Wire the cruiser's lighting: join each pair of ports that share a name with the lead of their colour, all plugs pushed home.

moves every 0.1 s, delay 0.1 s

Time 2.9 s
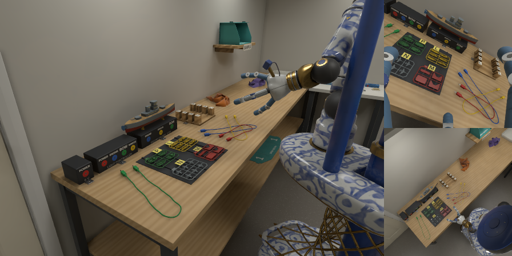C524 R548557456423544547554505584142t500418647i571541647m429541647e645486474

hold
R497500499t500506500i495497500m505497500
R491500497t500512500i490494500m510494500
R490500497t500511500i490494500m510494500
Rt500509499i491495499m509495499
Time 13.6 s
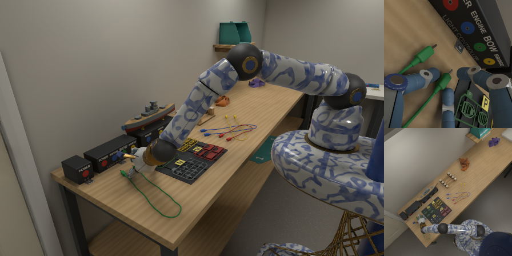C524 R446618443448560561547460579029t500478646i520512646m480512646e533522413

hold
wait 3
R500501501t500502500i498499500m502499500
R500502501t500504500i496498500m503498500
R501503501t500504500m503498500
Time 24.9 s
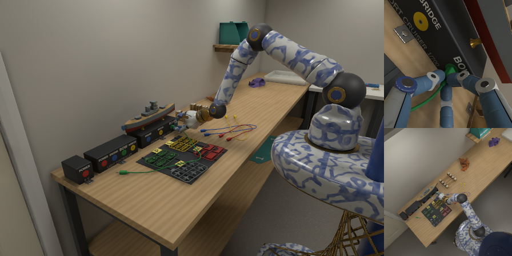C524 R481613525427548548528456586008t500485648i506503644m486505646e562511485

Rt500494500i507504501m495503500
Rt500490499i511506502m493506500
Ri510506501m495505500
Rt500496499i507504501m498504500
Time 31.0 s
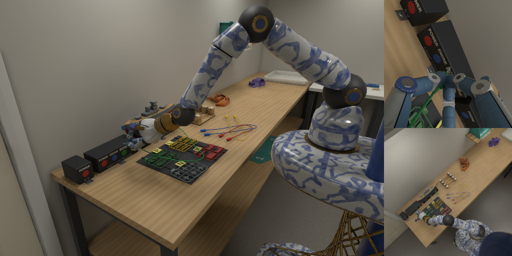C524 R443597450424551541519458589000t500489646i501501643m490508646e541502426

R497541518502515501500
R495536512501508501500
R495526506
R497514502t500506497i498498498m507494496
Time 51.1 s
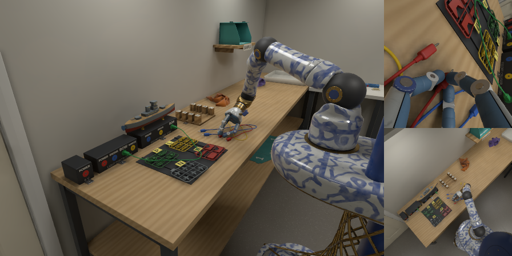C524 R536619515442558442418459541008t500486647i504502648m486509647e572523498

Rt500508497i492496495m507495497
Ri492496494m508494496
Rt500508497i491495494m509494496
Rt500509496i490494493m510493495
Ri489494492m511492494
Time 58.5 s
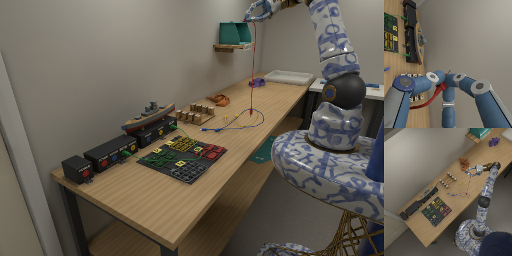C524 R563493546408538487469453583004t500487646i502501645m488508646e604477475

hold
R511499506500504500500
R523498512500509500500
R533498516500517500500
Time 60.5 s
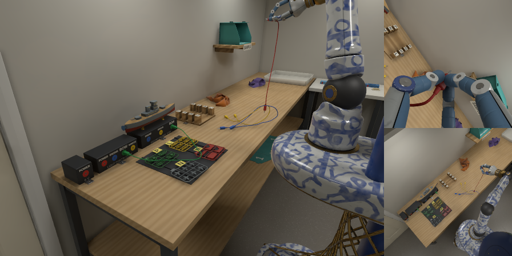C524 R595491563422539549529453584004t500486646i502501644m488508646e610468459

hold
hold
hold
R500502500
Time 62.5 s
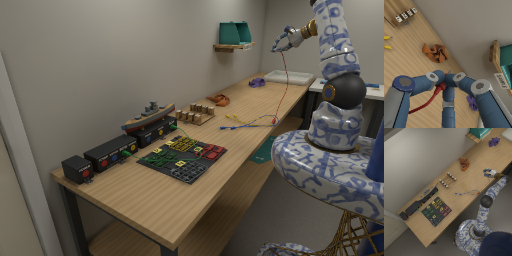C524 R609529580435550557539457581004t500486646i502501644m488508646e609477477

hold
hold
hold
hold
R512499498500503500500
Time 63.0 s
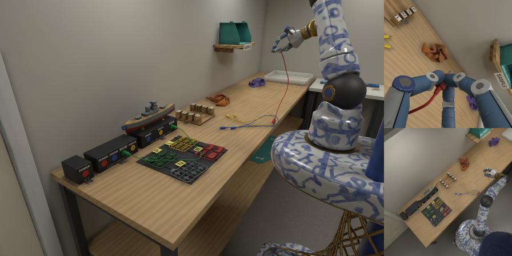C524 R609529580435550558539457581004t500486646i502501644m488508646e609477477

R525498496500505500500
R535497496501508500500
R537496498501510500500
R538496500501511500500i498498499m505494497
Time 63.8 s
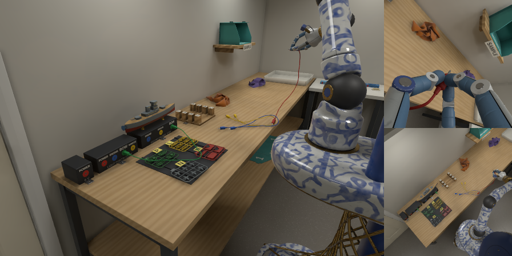C524 R636526580448549570555456571004t500486646i503501645m488508646e615477477

hold
R500500500
hold
hold
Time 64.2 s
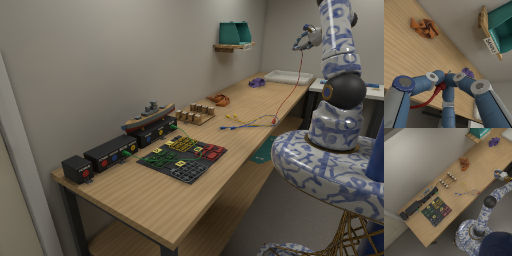C524 R636526580448549571555456571004t500486646i503501645m488508646e615477477

R510502504500503500500
R519503508500505500500
R527505512500507500500
R529505513500508500500
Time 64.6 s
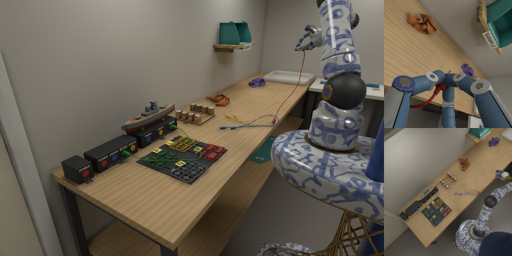C524 R643527583453549573560456567004t500486646i503501645m488508646e617480480

R530505513500508499500
R530505513500508499500
R530505513500508500500
R529506512499508500500
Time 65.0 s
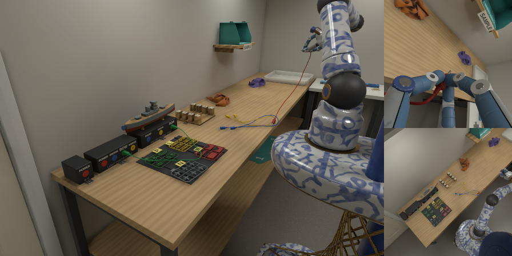C524 R657530589462549578567457560004t500486646i503501645m488508646e622484485

R523504510500507500500
R517502507500505500500
R509501504
hold
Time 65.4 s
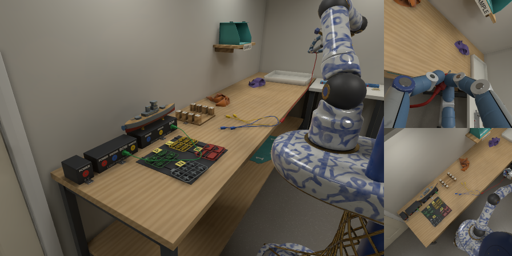C524 R663531591467550580571457556004t500486646i503501645m488508646e625488488

hold
hold
R500500500
hold
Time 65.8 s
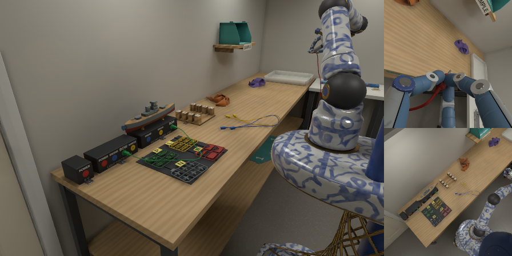C524 R664531592467550580571457556004t500486646i503501645m488508646e625488488

hold
hold
hold
hold
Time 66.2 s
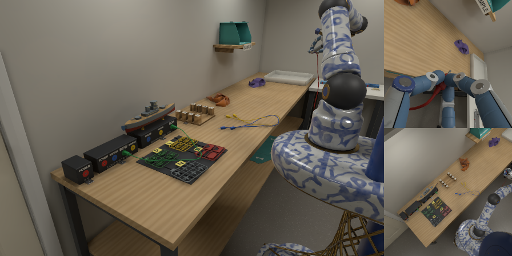C524 R664531592467550580571457556004t500486646i503501645m488508646e625488488

hold
hold
hold
hold
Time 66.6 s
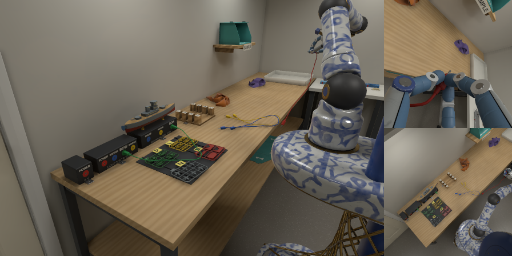C524 R664531591467550580571457556004t500486646i503501645m488508646e625488488

hold
hold
hold
Rt500507497i499499499
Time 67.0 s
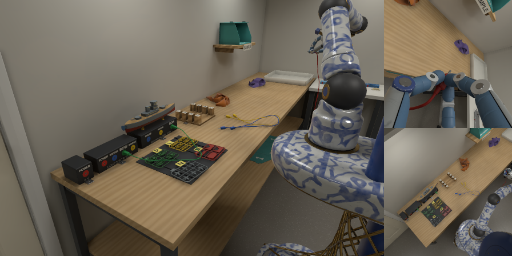C524 R664531591467550580571457556004t500486646i503501645m488508646e625488488

hold
hold
hold
hold
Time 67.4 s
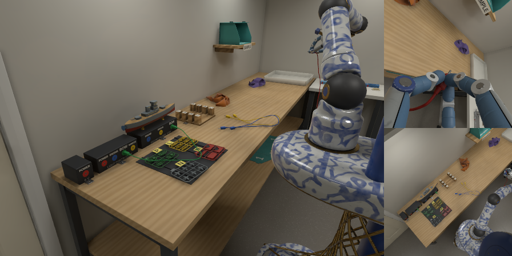C524 R664531592467550580571457556005t500486646i503501645m488508646e625488488

hold
hold
hold
hold
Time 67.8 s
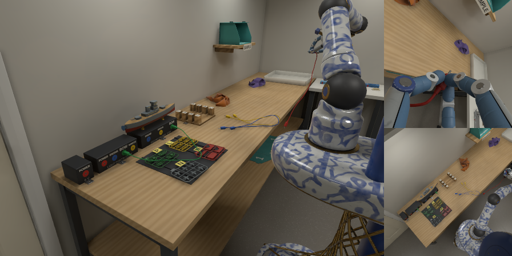C524 R664531591467550580571457556005t500486646i503501645m488508646e625488488

hold
hold
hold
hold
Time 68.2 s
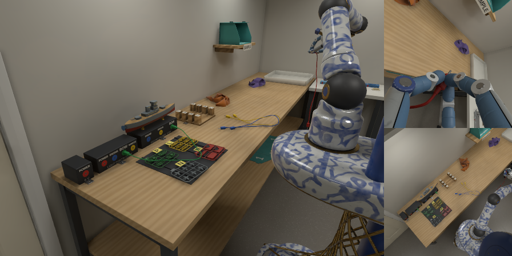C524 R664531591467550580571457556005t500486646i503501645m488508646e625488488

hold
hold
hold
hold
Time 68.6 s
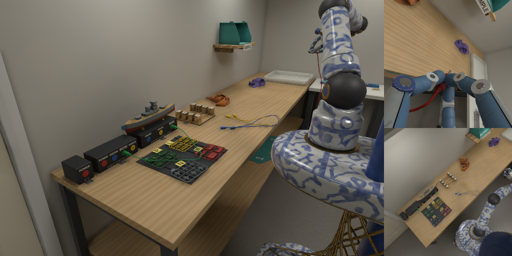C524 R664531591467550580571457556005t500486646i503501645m488508646e625488488

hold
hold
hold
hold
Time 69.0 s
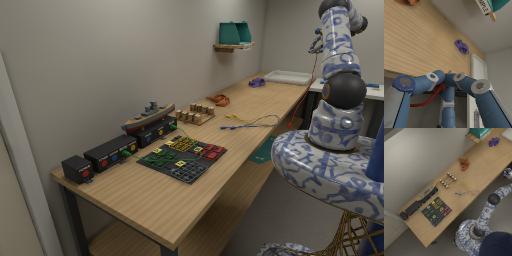C524 R664531591467550580571457556005t500486646i503501645m488508646e625488488

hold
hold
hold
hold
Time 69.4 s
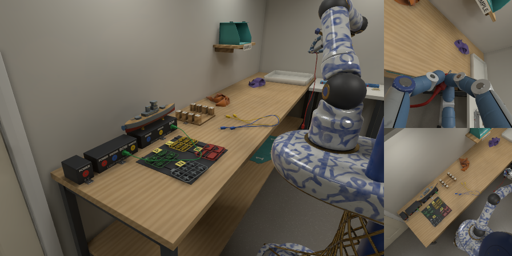C524 R664531591467550580571457556005t500486646i503501645m488508646e625488488

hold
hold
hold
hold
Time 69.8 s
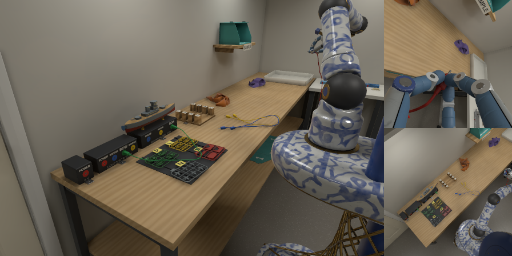C524 R664531591467550580571457556005t500486646i503501645m488508646e625488488

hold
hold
Ri499499500m506494496
hold
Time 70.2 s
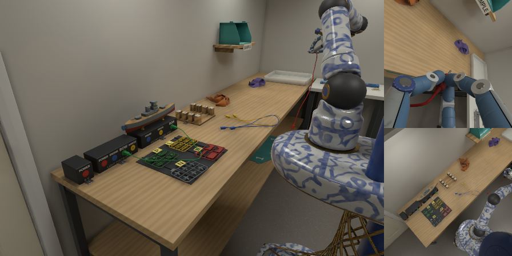C524 R664531591467550580571457556005t500486646i503501645m488508646e625488488

hold
hold
hold
hold
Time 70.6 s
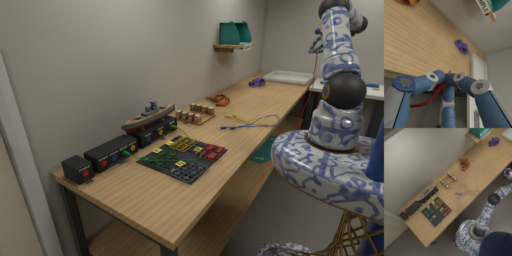C524 R664531591467550580571457556005t500486646i503501645m488508646e625488488

hold
hold
hold
hold
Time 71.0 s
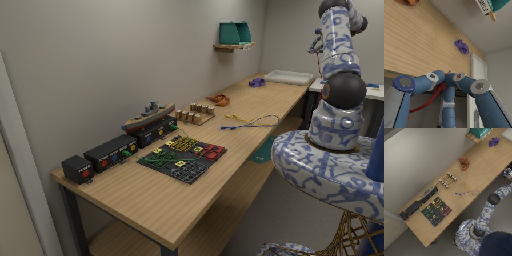C524 R664531591467550580571457556005t500486646i503501645m488508646e625488488

hold
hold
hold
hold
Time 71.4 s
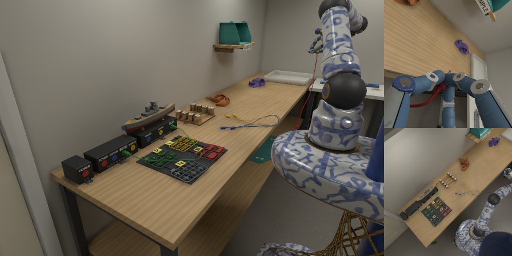C524 R664531591467550580571457556005t500486646i503501645m488508646e625488488

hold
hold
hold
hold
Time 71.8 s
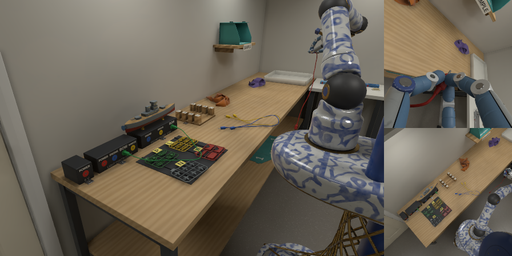C524 R664531591467550580571457556005t500486646i503501645m488508646e625488488

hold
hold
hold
R497487498501500500500
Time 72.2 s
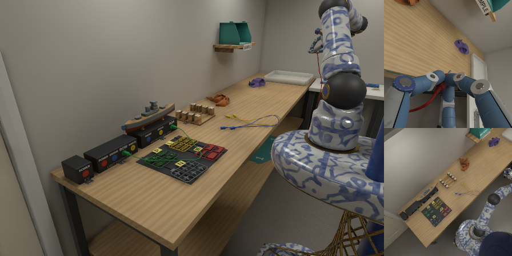C524 R664531591467550580571457556005t500486646i503501645m488508646e625488488

R493473496502499500500
R487457492503498501500
R483448490503497502500
R476444488503496502500
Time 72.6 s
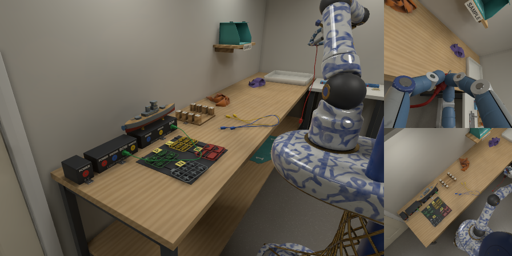C524 R659516589464547581570456556005t500486646i503501645m488508646e623482482

R470446486503495501500
R462453483503493501500t500508496i497499498m507493496
R456461481503492501500i495498497m507492495
R450470479502492501500i497498498m506493496
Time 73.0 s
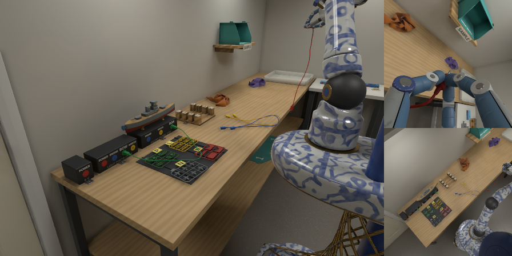C524 R644496582457542579565454560004t500487646i502501645m488508646e617474471

R446476478501492501500i496498498m508492495
R443482477501492501500t499509495i495497497
R443486477500492501500
R442490476500492500500m509492494
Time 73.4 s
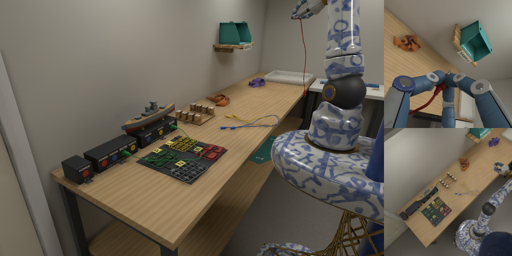C524 R620488573448540575559454566004t500487646i502501645m488508646e611466456

R442492476500492500500
R441494475500492500500
R442495475499492500500
R443496474499492500500
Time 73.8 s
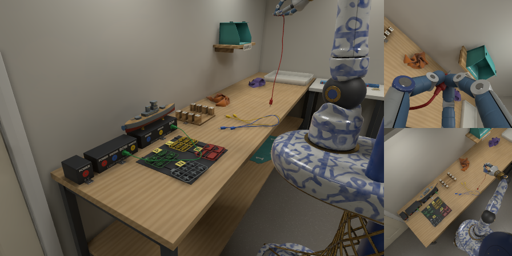C524 R593485561439540568551454573004t500487646i502501645m488508646e613462441

R443498473500492500500
R443499472500493500500
R443499471499493500500t499507497i498498499m507492496
R445500469499494500500t499508496i496498498m508492495
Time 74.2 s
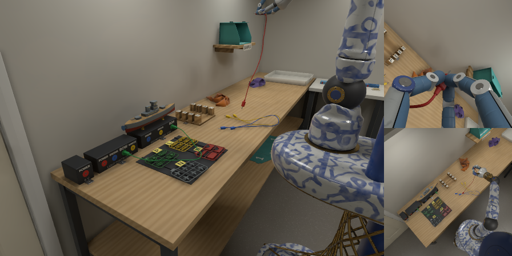C524 R569485550433541562544454577004t500487646i502501645m488508646e617461431

R447501468500494500500i497498498m507493495
R453501469500495500500t500506497i499499499m506494496e496500484
R458501471500495500500e484500483
R460502471499496500500t499507497m506493496e477500481
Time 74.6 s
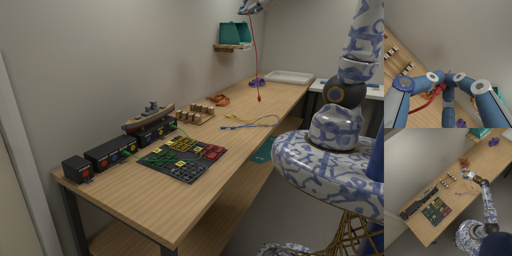C524 R551485538430541558539454579004t500486646i503501645m488508646e616461424

R456501467499496501500i497498498m507492495e474501477
R454501463500495501500i498499499m507493496e470504474
R452502460500495500500t499508496i496498498m508492495e465507470
R454502461500496500500t499509495i495497497m509492494e459511467
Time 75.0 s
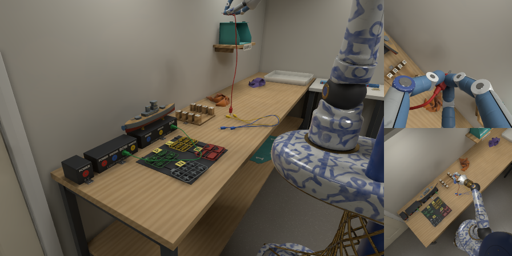C524 R532486524426540554535454582004t500486646i502501645m488508646e604463413

R459502464500497500500t499508496i497498498m508492495e453516467
R466502470500497500500t499507497i498499499m507493496e450521470
R476502478500497501500t499506497i500499500m506494496e450524477
R485501487e455524485
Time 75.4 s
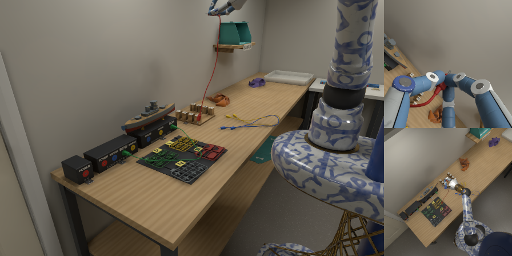C524 R518487511425541552532454583004t500486646i502501645m488508646e584471400

R493501494t499507497i498499499m507493496e473515494
R498500499i499499499m506493496
hold
hold
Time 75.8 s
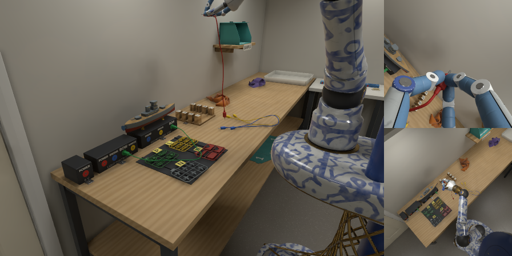C524 R516488510424540551531454583004t500486646i503501645m488508646e577475399

Ri499499500
hold
hold
hold
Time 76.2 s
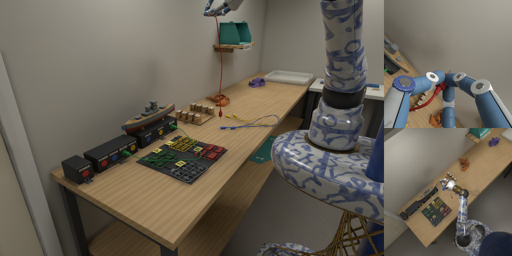C524 R516488510424540551531454583004t500486646i503501645m488508646e577475399

hold
hold
hold
B500505500
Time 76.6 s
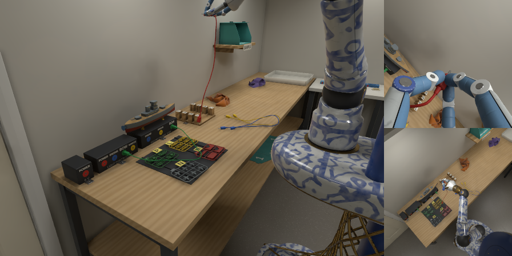C524 R516488510424540551531454583004t500486646i503501645m488508646e577475399

B500514500
B500524500
R498500497500500499500 B500533500
B500539500
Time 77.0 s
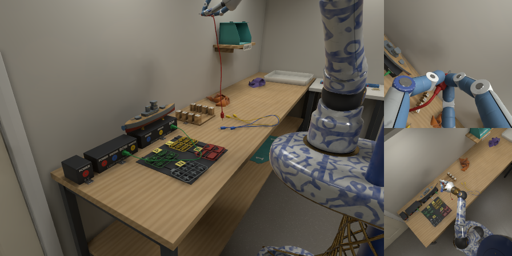C524 R511488502424541551531454583004t500486646i503501645m488508646e572475391

B500544499
B500547499
R500499500 B500547500
B500543500
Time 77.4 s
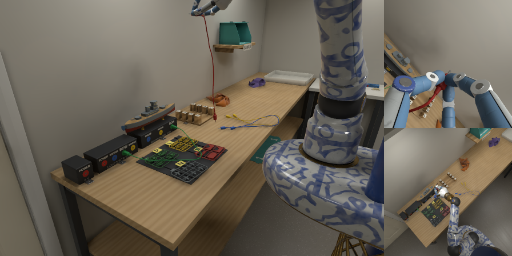C524 R500488486424541551531454583004t500486646i503501645m488508646e562475376

B500538500
B500532499
B500524500
B500514500
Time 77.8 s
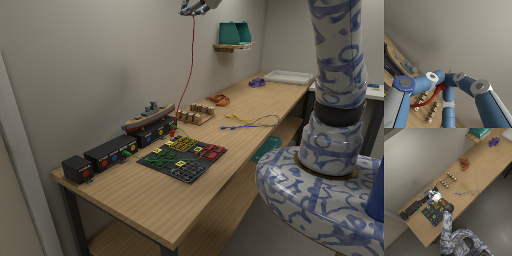C524 R493488475424541551531454583004t500486646i503501645m488508646e554475364

hold
hold
hold
hold
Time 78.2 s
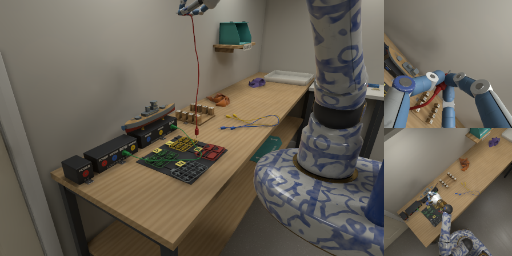C524 R492488475424541551531454583004t500486646i503501645m488508646e553475363

hold
hold
hold
hold
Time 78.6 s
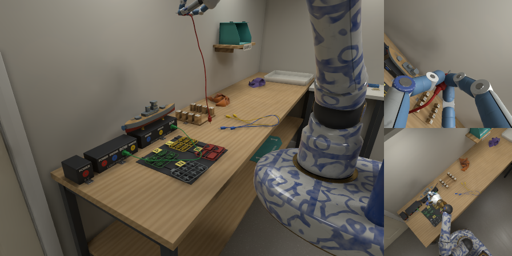C524 R492488474424541551531454583004t500486646i503501645m488508646e553475363

hold
hold
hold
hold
